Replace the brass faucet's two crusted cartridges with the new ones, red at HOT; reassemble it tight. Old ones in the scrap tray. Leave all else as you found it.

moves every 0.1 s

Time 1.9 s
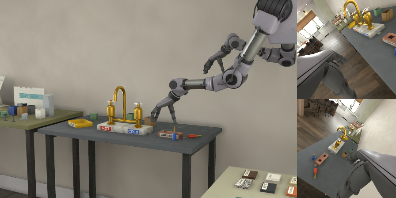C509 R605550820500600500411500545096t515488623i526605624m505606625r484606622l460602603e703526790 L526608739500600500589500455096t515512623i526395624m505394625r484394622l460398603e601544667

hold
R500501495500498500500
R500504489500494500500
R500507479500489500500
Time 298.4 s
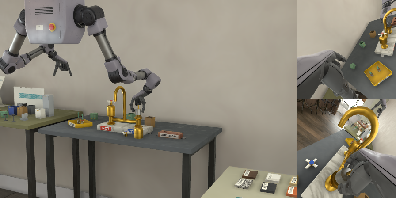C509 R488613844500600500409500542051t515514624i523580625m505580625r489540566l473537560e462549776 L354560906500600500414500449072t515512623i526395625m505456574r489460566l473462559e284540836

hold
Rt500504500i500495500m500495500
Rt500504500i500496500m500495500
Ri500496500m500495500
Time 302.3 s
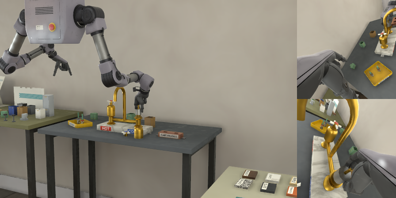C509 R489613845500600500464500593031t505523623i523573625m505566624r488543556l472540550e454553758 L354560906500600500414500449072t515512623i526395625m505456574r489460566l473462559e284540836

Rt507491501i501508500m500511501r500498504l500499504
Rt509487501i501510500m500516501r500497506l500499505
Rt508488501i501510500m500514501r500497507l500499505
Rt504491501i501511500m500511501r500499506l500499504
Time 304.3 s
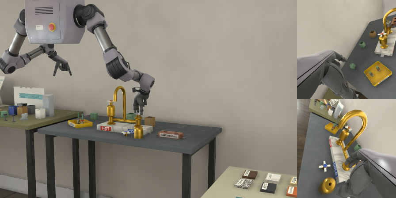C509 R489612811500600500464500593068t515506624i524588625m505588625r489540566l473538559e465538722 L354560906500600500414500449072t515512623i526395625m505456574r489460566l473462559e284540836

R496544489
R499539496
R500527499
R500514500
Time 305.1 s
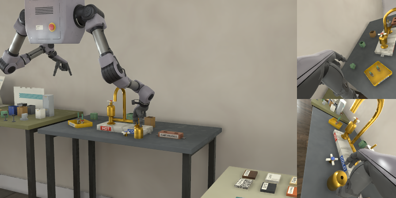C509 R489627809500600500464500593068t515506624i524588625m505588625r489540566l473538559e458544728 L354560906500600500414500449072t515512623i526395625m505456574r489460566l473462559e284540836

R500511498
R500516499
R500518499
R500516500
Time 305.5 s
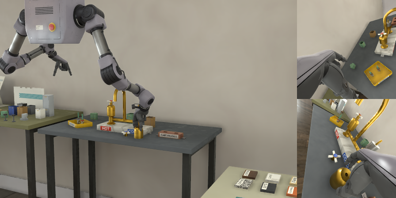C509 R489634808500600500464500593068t515506624i524588625m505588625r489540566l473538559e456546731 L354560906500600500414500449072t515512623i526395625m505456574r489460566l473462559e284540836

R500513500
R501507500
hold
R500500500
hold
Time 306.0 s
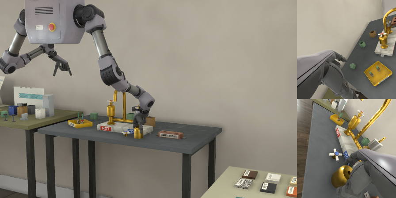C509 R489637808500600500464500593068t515506624i524588625m505588625r489540566l473538559e456547734 L354560906500600500414500449072t515512623i526395625m505456574r489460566l473462559e284540836

Rt500502500i500498500m500498500
Rt500505500i499495500m500495500
Ri499494500
Rt500505500i499495500m500495500
Rt500504500i500495500m500495500
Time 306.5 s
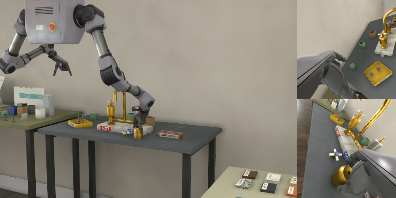C509 R489637808500600500464500593057t515510624i524582625m505583625r489540566l473538559e456547734 L354560906500600500414500449072t515512623i526395625m505456574r489460566l473462559e284540836

Rt500504500i500495500m500495500
Rt500504500i500495500m500495500
Rt500499500i500495500m500495500
Rt501503500i500498500m500498500
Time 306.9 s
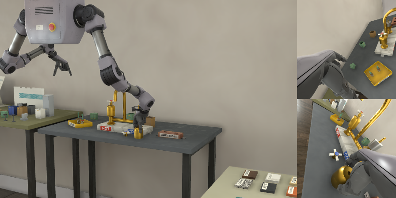C509 R489637808500600500464500593050t515512624i523578625m505578625r489540566l473538559e456547734 L354560906500600500414500449072t515512623i526395625m505456574r489460566l473462559e284540836

Rt501514498i500495499m500495498r500500498l500500499
Rt502526496i499491499m500491498r500500497l500500497
Rt502527495i499489498m500489497
R500499500t502527495i499486498m500486497r500500497
R500493500r500500497l500500498
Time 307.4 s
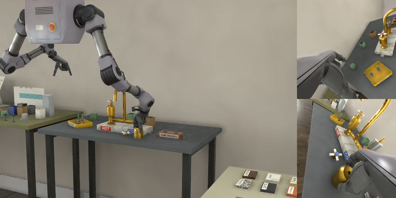C509 R489637808500600500464500593047t515515624i523577625m505578625r489540563l473538556e456547733 L354560906500600500414500449072t515512623i526395625m505456574r489460566l473462559e284540836

R500485500l500500498
R501473501t502527494r500500497l500500498
R502461503l500501498
R502453508r500501497l500501498
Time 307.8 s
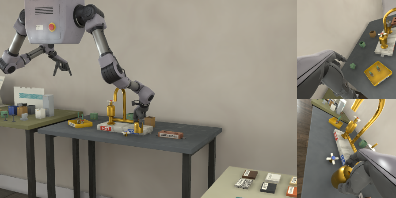C509 R489626809500600500464500593047t514515624i523576625m505577625r489540559l473538554e458543727 L354560906500600500414500449072t515512623i526395625m505456574r489460566l473462559e284540836

R503451514
R505453522l500501498
R508455529r500501499
R510462534
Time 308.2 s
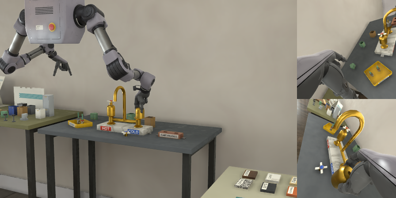C509 R491608816500600500464500593047t514515624i523576625m505577625r488541557l472539552e466539726 L354560906500600500414500449072t515512623i526395625m505456574r489460566l473462559e284540836

R510466539
R510470541m500486496r500501499
R510474539
R508481528
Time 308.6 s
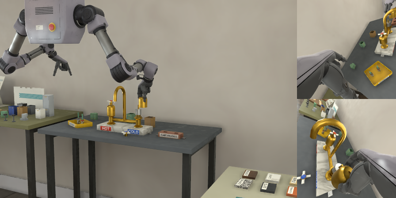C509 R496592834500600500464500593047t514515624i523576625m505577625r488542556l472540551e469544742 L354559906500600500414500449072t515512623i526395625m505456574r489460566l473462559e284540836

R505488517
R502495508
hold
hold
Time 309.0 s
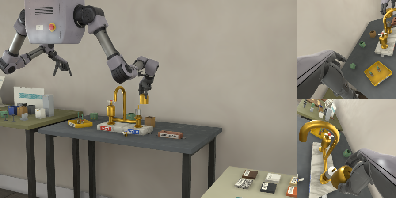C509 R497589839500600500464500593047t514515624i523576625m505577625r488542556l472540551e469546747 L354559906500600500414500449072t515512623i526395625m505456574r489460566l473462559e284540836

hold
R495499504
R488499507
R481502511
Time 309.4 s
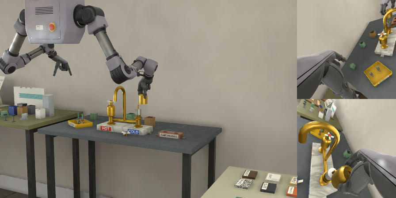C509 R494589841500600500464500593047t514515624i523576625m505577625r488542556l472540551e466547749 L354560906500600500414500449072t515512623i526395625m505456574r489460566l473462559e284540836

R478505512
R483513509
R493522504
R499527500
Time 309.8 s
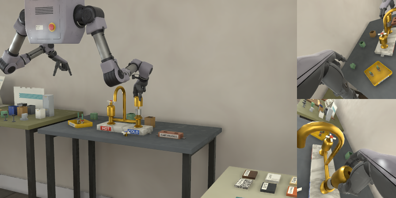C509 R488595844500600500464500593047t514515624i523576625m505577625r488542556l472540551e457552754 L354560906500600500414500449072t515512623i526395625m505456574r489460566l473462559e284540836

R499526500
R500522500
R500519500
R501514500
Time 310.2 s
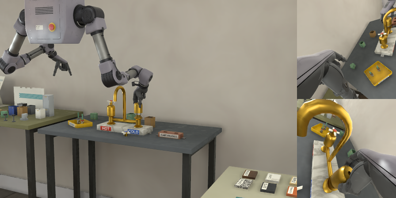C509 R487604844500600500464500593047t514515624i523576625m505577625r488542556l472540551e454553756 L354560906500600500414500449072t515512623i526395625m505456574r489460566l473462559e284540836

R500510500
R500505501
hold
hold
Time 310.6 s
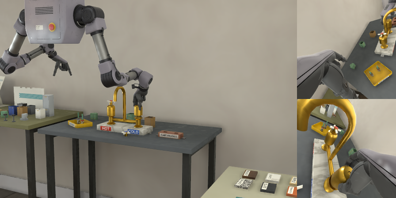C509 R487608844500600500464500593047t514515624i523576625m505577625r488542556l472540551e454553757 L354560906500600500414500449072t515512623i526395625m505456574r489460566l473462559e284540836

hold
R500503500
R500507500
R500508500
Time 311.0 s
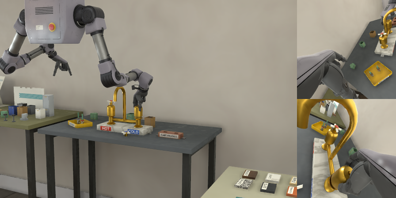C509 R487610844500600500464500593047t514515624i523576625m505577625r488542556l472540551e453553757 L354560906500600500414500449072t515512623i526395625m505456574r489460566l473462559e284540836

R500507500500503500500
R500505500500521500500
R500502501500541499500
R500502500500550499500
